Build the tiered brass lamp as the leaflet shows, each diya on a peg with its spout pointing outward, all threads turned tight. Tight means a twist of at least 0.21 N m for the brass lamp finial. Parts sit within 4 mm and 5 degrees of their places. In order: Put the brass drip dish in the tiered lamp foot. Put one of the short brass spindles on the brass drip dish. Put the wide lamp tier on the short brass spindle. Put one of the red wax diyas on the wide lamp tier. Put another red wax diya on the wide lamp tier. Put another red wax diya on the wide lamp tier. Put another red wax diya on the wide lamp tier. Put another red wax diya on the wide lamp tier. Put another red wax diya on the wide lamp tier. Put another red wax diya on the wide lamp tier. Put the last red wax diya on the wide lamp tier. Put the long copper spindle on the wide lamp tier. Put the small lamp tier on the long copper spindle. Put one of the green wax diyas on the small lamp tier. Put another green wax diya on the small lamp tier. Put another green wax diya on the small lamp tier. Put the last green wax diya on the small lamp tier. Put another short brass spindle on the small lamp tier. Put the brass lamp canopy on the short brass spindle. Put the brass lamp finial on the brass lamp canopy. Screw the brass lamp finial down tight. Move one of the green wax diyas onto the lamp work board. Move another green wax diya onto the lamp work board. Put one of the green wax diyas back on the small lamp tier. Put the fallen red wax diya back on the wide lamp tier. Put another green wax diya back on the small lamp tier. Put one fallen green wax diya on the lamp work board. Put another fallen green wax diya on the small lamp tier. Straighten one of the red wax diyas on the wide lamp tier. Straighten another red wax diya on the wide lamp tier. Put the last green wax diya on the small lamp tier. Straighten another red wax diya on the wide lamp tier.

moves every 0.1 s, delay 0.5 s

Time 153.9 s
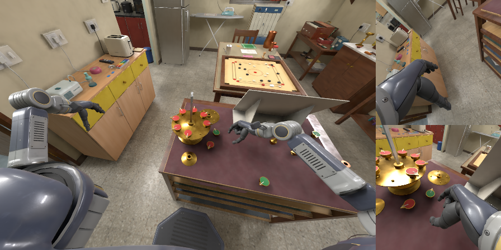C549 R558631342455589494487500599032t515514624i515580626m507543574r491540566l478539560e623591248 L387615356501600500487500401096t515512623i521394624m504394625r487393622l472396602e392599264 E512549

hold
hold
hold
hold
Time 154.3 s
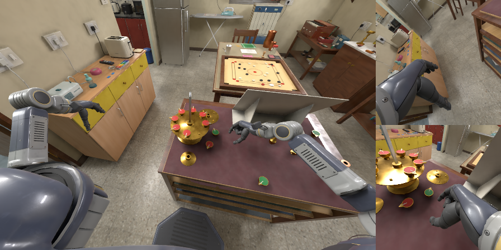C549 R557631342454589495487499599032t515514624i515580626m507543574r491540566l478539560e618591249 L385613357500600500487500401096t515512623i521394624m504394625r487393622l472396602e388600264 E512549

E495499
E474497
E442493
E410490
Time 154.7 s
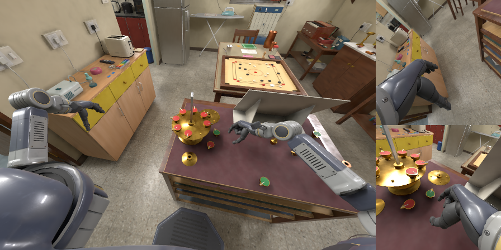C549 R558631342455589494487500599032t515514624i515580626m507543574r491540566l478539560e620591249 L386614356500600500487500401096t515512623i521394624m504394625r487393622l472396602e390599264 E512549

E390487
E390487
E409489
E443493
